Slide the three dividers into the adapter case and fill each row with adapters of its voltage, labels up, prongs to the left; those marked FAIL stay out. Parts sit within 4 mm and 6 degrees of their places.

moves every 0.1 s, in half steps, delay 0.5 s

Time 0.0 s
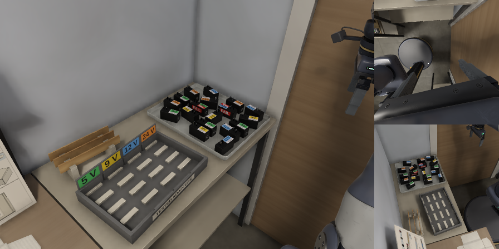C538 R608597400500600501545499589110e579524321

hold
B502497500
B508490500
R499500502 B516480500
B524470499
B530463499
B535457499
B537453500
B539450499
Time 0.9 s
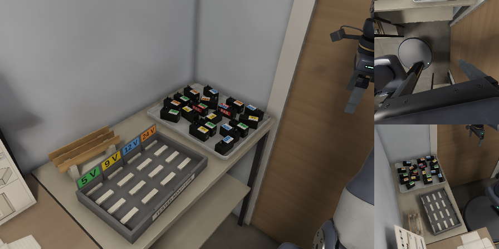C538 R608597402500600501545499589110e579524323

B539450499
B538452499
B534457500
B530463499
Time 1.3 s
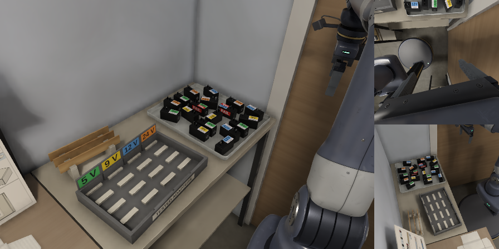C538 R603597424500600501545499589110e575524342

B523471499
B516480500
B508490500
hold
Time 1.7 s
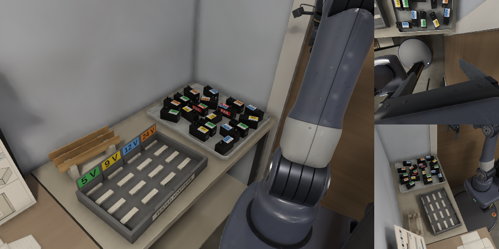C538 R598597451500600500546500589110e570524369

hold
hold
hold
hold
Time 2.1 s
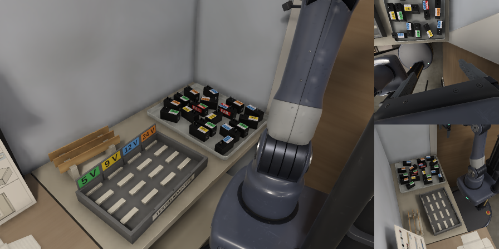C538 R595597465500600500546500589110e566524385

hold
R480504494500496500460
R456508486500490500460
R431510477500486500460
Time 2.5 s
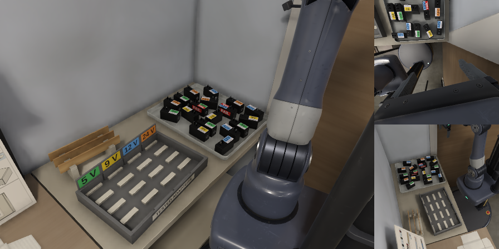C538 R596597464500600501546499589110e566524386

R410516471500482500460
R393520467500476500460
R384520466500474500460
R381522464500474500468
R382522462500476500500
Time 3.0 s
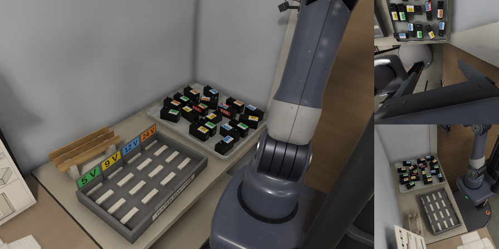C538 R591598463500600501543500590099e565524384

R380522461499474502500
R382522465499474502500
R381524464499474502500
R382522465501474503500
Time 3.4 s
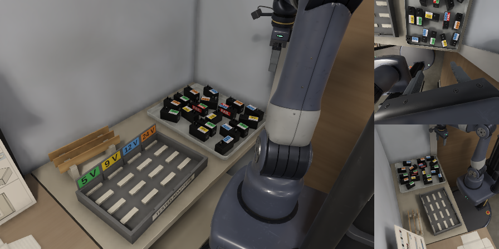C538 R569602457500600500527499596070e560523375

R382524465501474503500
R381524467499476502500
R379524466499476502500
R379524466500474500500
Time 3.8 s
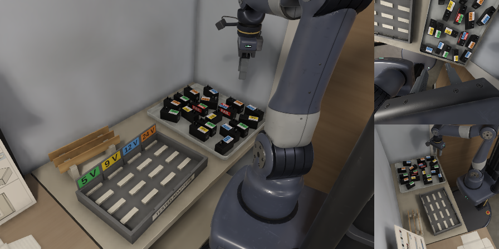C538 R544607449501600500508500600041e560522370

R381526464500474500500
R378526465499474502500
R382526465499474502500
R382526465499474502500
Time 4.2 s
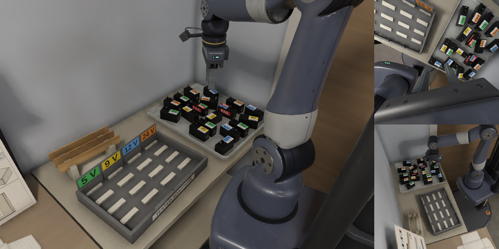C538 R518612441500600500490500599040e557522373

R379528466499474502500
R379528466499474502500
R382530465499474502500
R382532465501476503500
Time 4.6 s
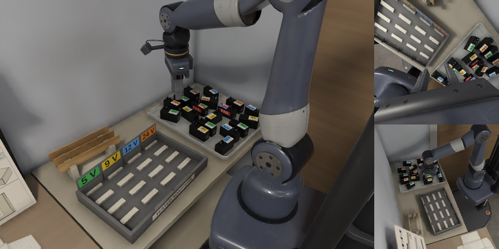C538 R492618433501600501471500596040e548524380

R382534465501476503500
R386536467499474502500
R395542471499476502500
R411546476499480502500
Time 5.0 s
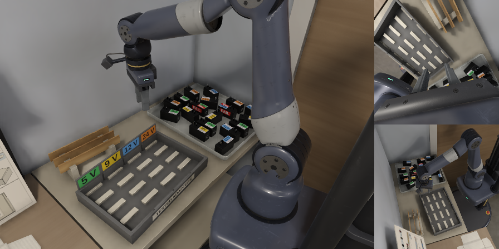C538 R467624426501600500453500588040e532529386

R445548486499486502500
R481544497
R499526502
hold
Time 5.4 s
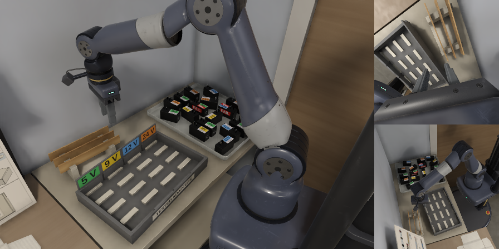C538 R442631418501600500437500578040e513538388

R502500501
hold
hold
hold
